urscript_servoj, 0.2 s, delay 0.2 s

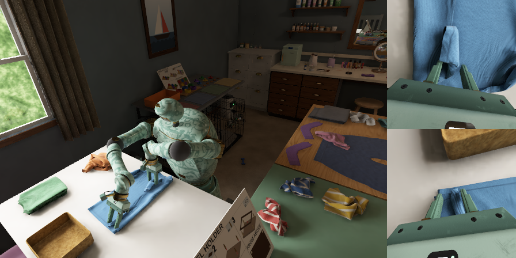R joints 118 0 -101 68 95 -84 97, 706 33 29, 54 0 -84, 0 -100 1, 43. L joints 139 5 -106 121 126 -81 134, 392 -20 25, 14 1 -99, 1 -100 -1, 43. Torso joints 137. Base. Camera 1036 811 920, -69 -54 -49, -59 80 -6
servoj([2.0592, 0.0078, -1.7714, 1.1813, 1.6619, -1.4733, 1.6922]) # right
rq_move(155) # right
servoj([2.4311, 0.0821, -1.8477, 2.1097, 2.1973, -1.4068, 2.3341]) # left
rq_move(154) # left
set_torso([0.137])
set_base([0.000, 0.000, 0.0000])

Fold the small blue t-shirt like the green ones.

servoj([2.0641, 0.0660, -1.7706, 1.2414, 1.6565, -1.4729, 1.6926]) # right
rq_move(141) # right
servoj([2.4289, 0.0177, -1.8351, 2.0414, 2.2212, -1.4121, 2.3265]) # left
rq_move(150) # left
set_base([0.000, 0.000, -0.0001])
